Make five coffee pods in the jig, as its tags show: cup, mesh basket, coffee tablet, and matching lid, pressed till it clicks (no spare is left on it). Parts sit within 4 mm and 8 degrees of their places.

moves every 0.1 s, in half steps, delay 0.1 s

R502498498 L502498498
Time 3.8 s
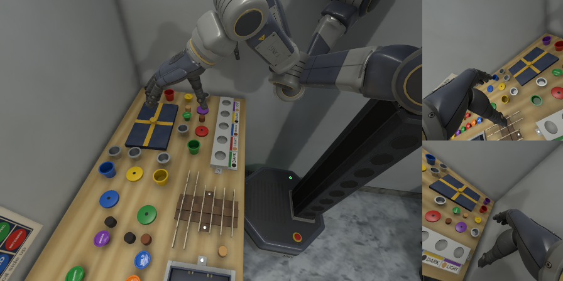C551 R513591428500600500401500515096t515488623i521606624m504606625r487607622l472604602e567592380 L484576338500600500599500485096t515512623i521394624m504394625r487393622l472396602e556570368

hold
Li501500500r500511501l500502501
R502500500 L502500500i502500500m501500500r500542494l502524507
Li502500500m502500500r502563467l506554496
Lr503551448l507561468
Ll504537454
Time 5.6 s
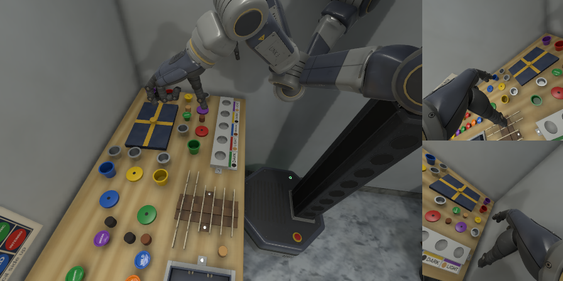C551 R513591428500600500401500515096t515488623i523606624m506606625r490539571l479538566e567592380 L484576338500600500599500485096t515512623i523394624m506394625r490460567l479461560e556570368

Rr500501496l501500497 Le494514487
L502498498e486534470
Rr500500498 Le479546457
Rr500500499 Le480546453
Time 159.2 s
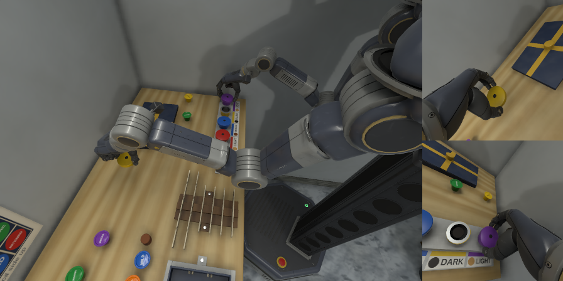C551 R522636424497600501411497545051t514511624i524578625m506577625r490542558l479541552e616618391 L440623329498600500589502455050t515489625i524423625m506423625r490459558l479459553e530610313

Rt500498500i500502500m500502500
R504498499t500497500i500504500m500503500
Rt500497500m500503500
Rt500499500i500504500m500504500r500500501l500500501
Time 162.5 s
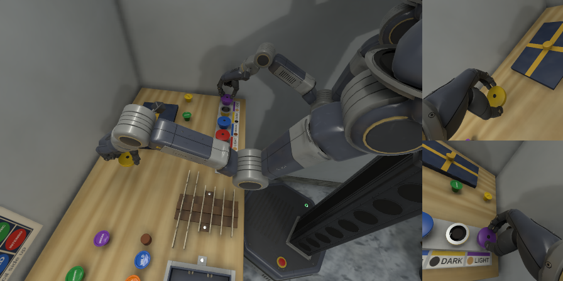C551 R523634424499600500411499546030t515525625i524570626m506570626r490540567l478539560e613618393 L441623330498600501589502455050t515488625i524423626m506423626r490458557l479459553e531610313

R556438491502496502500t500486500i500514500m500513499 L576496566500508500500
R580460486500494500500m500509499 L584496571500510500500
R595486484498492500500 L582498571500510500500
R599498485498490500500 L579500573500510500500
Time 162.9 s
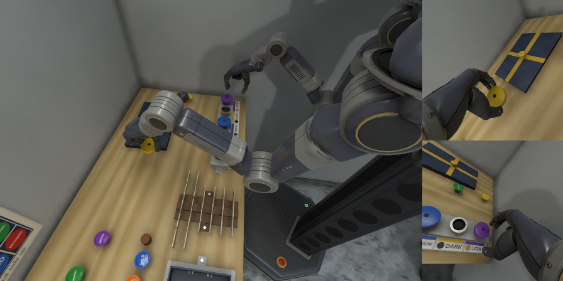C551 R533623422498600501409498542058t515511625i524583626m506584625r490540567l478539560e617619391 L456623344498600500586502449050t515488625i524423626m506423626r490458557l479459553e541615313

R599500485500490500500 L579500575500510500500
R599500483500492498500 L577500573500510498500
R599500483500492498500 L579500573500510498500
R599500483500492500500 L579500573500510500500
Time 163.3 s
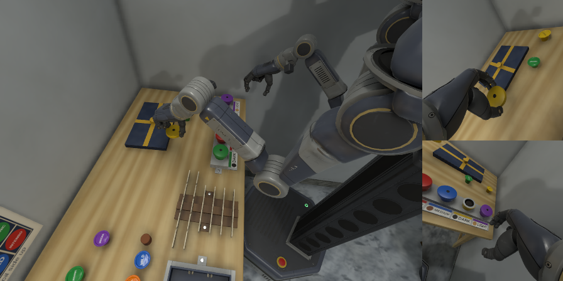C551 R558623418498600501406498535060t515509625i524584625m506584625r490540567l478539560e637618375 L476623363499600500581501442050t515488625i524423626m506423626r490458557l479459553e550617312

R597500482500492500500 L580498571502510500500
R587500485500492498500 L580500571502510498500
R570500487498494498500e522474438 L579500573500510498500
R541502493498496500500e507486463 L577500573500510500500
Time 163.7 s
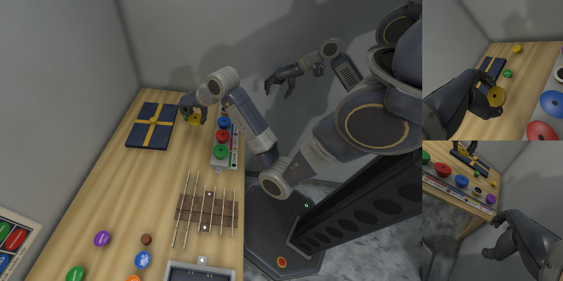C551 R578623415498600501404498530060t515509625i524584625m506584625r490540567l478539560e647612359 L494623379499600501577502436050t515488625i524423626m506423626r490458557l479459553e553617313

R512502498500498500500 L577500573500510500500
L577500573500510500500
R500498500 L578502571502510500500
L571506562502510500500
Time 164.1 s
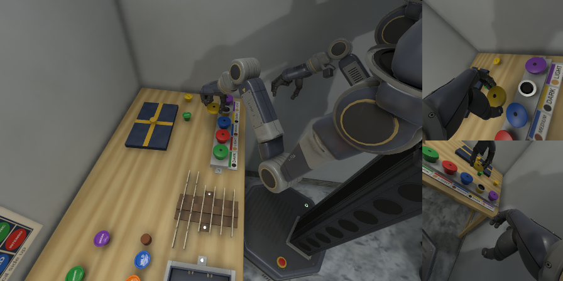C551 R581623414498600500404498528060t515509625i524584625m506584625r490540567l478539560e648612357 L509623394499600501572501431050t515488625i524423626m506423626r490458557l479459553e553617316

L558506550500508500500t501492499m500504499
L533504528
L511502507
hold
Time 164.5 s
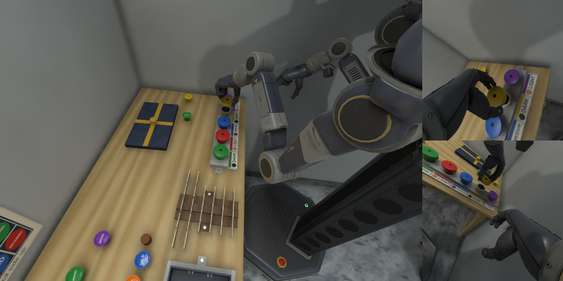C551 R581623414498600500404498528060t515509625i524584625m506584625r490540567l478539560e647612357 L521625405498600501568502427050t515488624i524422626m506423626r490458557l479459553e553616320

L500498498
hold
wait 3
L499500496
hold
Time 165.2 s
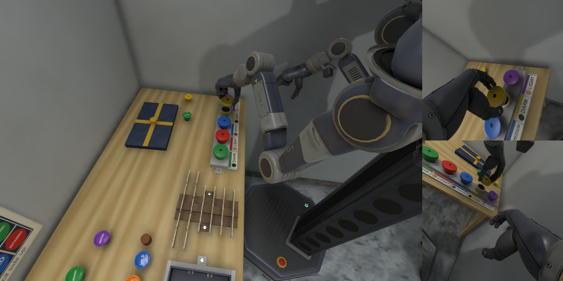C551 R581623414498600500404498528060t515509625i524584625m506584625r490540567l478539560e647612358 L521625405499600501568502427050t515488624i524422626m506423626r490458557l479459553e553616320

hold
hold
L502514496505500505500
L505530495511500509500
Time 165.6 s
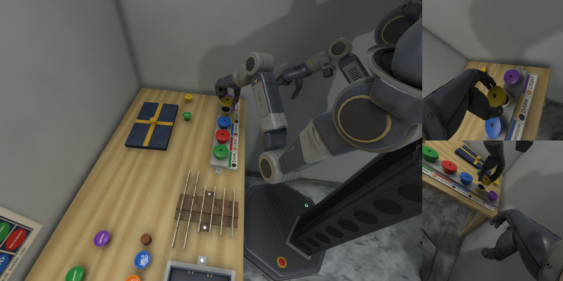C551 R581623414498600500404498528060t515509625i524584625m506584625r490540567l478539560e647612357 L520625405498600502568503427050t515488624i524422626m506423626r490458557l479459553e553616320

L505536495515500512500
L505532495515500512500
L502526496509500507500
L502518498
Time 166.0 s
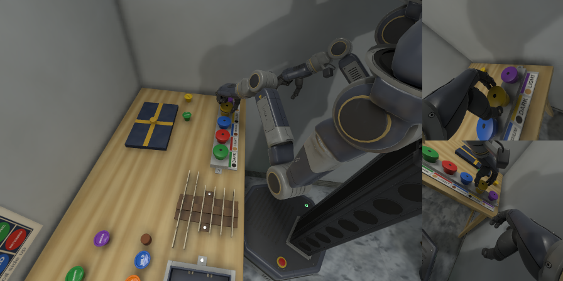C551 R581623414498600500404498528060t515509625i524584625m506584625r490540567l478539560e647612358 L521633404490599512567515428050t515488624i524422626m506423626r490458557l479459553e558619309

L498510502498500500500
L496504503496500498500
L496504503489500491500
L496506503482500484500t500495500m500503500
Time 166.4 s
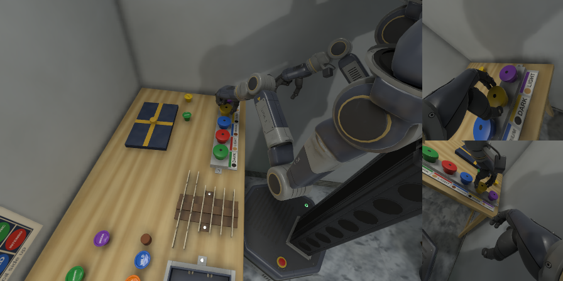C551 R581623414498600500404498528060t515509625i524584625m506584625r490540567l478539560e647612358 L520635405492599509568512427050t515488624i524422626m506423626r490458557l479459553e558619310

L498502502486500486500t500498500i500501500m500501500
Lt500501500i500499500m500499500
L502498498500500500500t500502500i500498500m500498500
Lt500503500i500496500m500496500
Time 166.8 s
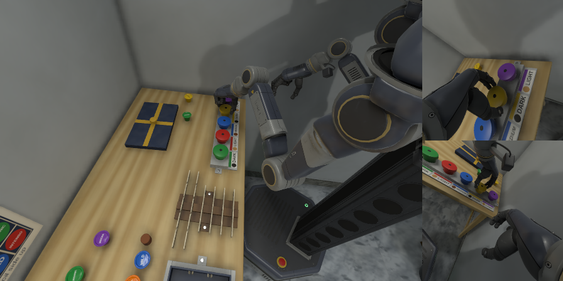C551 R581623414498600500404498528060t515509625i524584625m506584625r490540567l478539560e647612358 L520636405499600501568501427053t515490624i524422626m506422626r490458557l479459553e555617316

Lt500503500i500496500m500496500
L500500498t500501500i500496500m500495500r500500502l500500502
Lt500499500l500500503
Lr500502506
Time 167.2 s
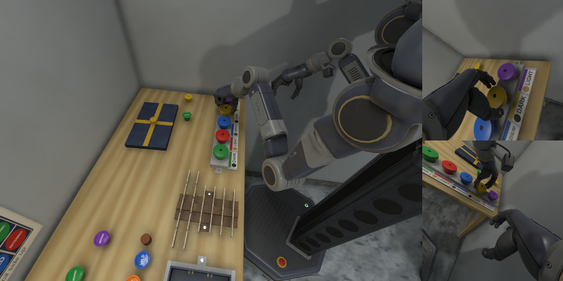C551 R581623414498600500404498528060t515509625i524584625m506584625r490540567l478539560e647612357 L520636405499600501568502427060t515492624i524417626m506416626r490458559l478459554e555617315

Ll500500503
Lt500499500r500501504
Lm500500499r500500502
Lr500500502l500501501
L500498498
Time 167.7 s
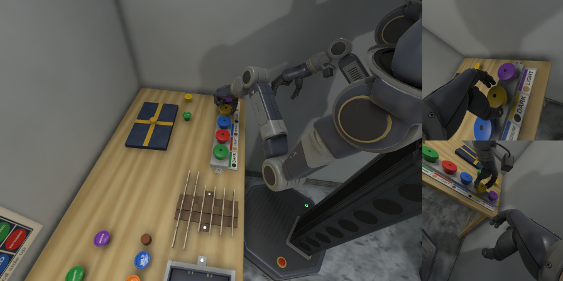C551 R581623414498600500404498528060t515509625i524584625m506584625r490540567l478539560e647612358 L520636405499600501568502427059t515491624i524417626m506416625r490460564l478459557e555617315

L500490498l500501501
L502482498t500495500i500504500m500504500r500500501l501501502
L502480498t500488500i500512500m500512500
L502482498t500488500
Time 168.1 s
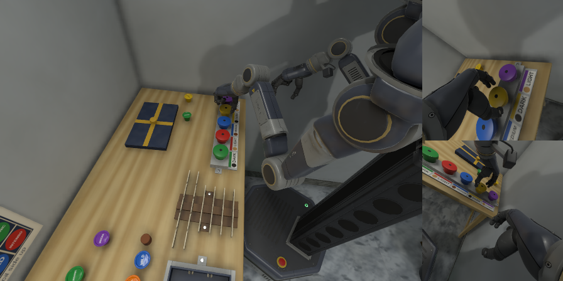C551 R581623414498600500404498528060t515509625i524584625m506584625r490540567l478539560e647612358 L520634405499600501568502427055t515488624i524419626m506418625r490460566l479461559e555617316

L500488498t500489500i500511500m500512500
L500492498t500497500m500504500
Lt500498500m500504500
L502500498t500501500m500500501
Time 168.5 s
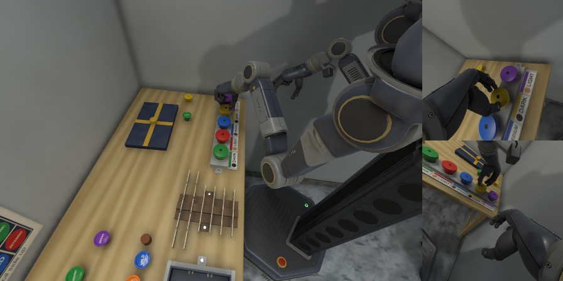C551 R581623414498600500404498528060t515509625i524584625m506584625r490540567l478539560e647612358 L520631405499600501568502427031t515477624i524431626m506430625r490460566l479461559e554617317

L502506498t500496499i499503499m500503499r500500499l500500499
L500510498t500497500i500501500m500501500r499500500l500501500
L500512498t500497499i500502499m500502499r500500499l500500499
L500514498t500494499i500502499m500503499r500500497l500499498
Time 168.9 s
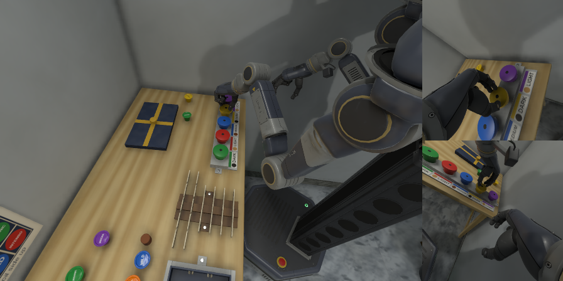C551 R581623414498600500404498528060t515509625i524584625m506584625r490540567l478539560e647612357 L520633405499600501568502427026t515474624i524433625m506432625r490460566l479461559e555617317

L500514498t499500500i500499500m500500501r500500501l500500501
L500520498t500501501m500499501r500500501l500500501
L500520498t500496499i500501500m500501500r500500501l500500501
Lt501494499i500502500r500500497l501500497
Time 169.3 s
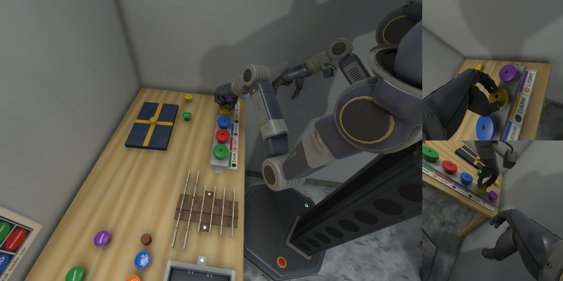C551 R581623414498600500404498528060t515509625i524584625m506584625r490540567l478539560e647612358 L520634405499600502568503427026t515475624i524433625m506434625r490460566l479461559e555617316

Lt501494499
Lr500500497l501500497
L501516496m500501500r500500498
L501500496t501496500i500501500m500499500r500500499
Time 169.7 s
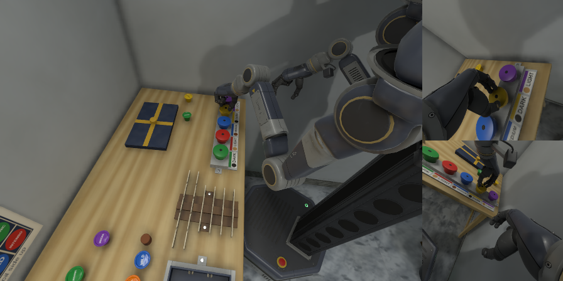C551 R581623414498600500404498528060t515509625i524584625m506584625r490540567l478539560e647612358 L520634405499600502568502427025t515474624i524434625m506435624r490460563l479461556e555617316

L500476498t501501500i500497500m500495500r500500502l500500502
L500440500t500515501i500486500m500484501r500499504l500500503
L506414499t500519501i500482500m500482501l500500504
L523414495i500486500r500500502l500500502
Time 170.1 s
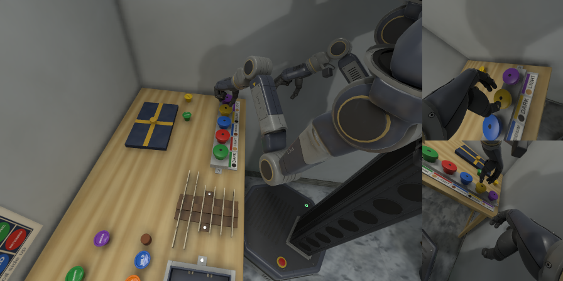C551 R581623415498600500404498528060t515509625i524584625m506584625r490540567l478539560e647612358 L520625405499600501568502427039t515480624i524426625m506425625r490460565l479461558e553616319

L541426493t500507500
L555454493
L558482491
L537498493
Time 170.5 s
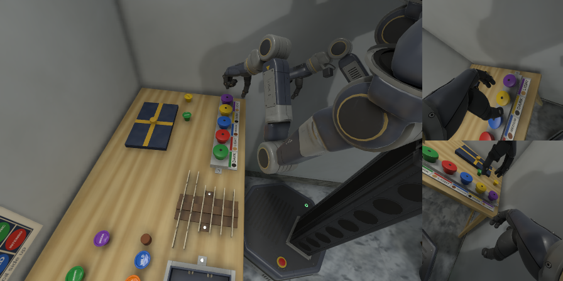C551 R581623414498600500404498528060t515509625i524584625m506584625r490540567l478539560e647612358 L531612404499600501568502427059t515490625i524416625m506416625r490460566l479461559e553614326

L513500496
hold
hold
hold
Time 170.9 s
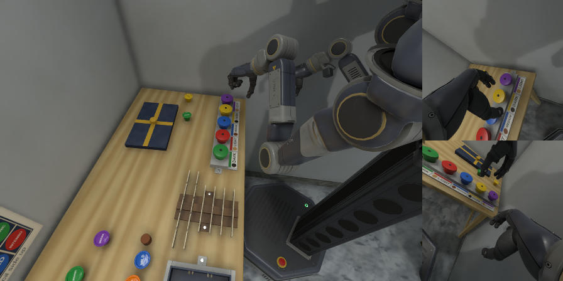C551 R581623414498600500404498528060t515509625i524584625m506584625r490540567l478539560e647612358 L533612403499600501568502427059t515490625i524416625m506416625r490460566l479461559e553614326

hold
hold
hold
hold
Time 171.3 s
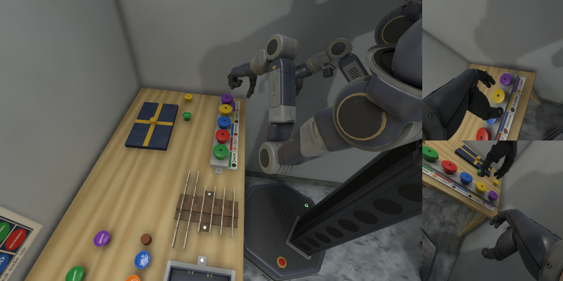C551 R581623414498600500404498528060t515509625i524584625m506584625r490540567l478539560e647612358 L533612403499600501568502427059t515490625i524416625m506416625r490460566l479461559e553614326

hold
hold
hold
hold
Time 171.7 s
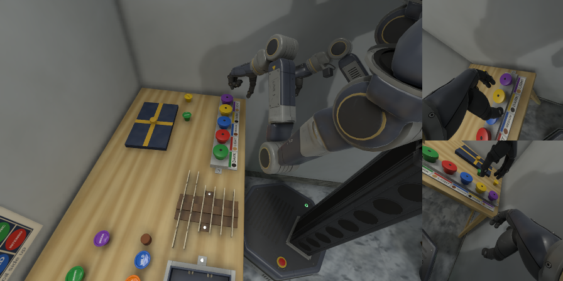C551 R581623414498600500404498528060t515509625i524584625m506584625r490540567l478539560e647612358 L533612403499600501568502427059t515490625i524416625m506416625r490460566l479461559e553614326

done
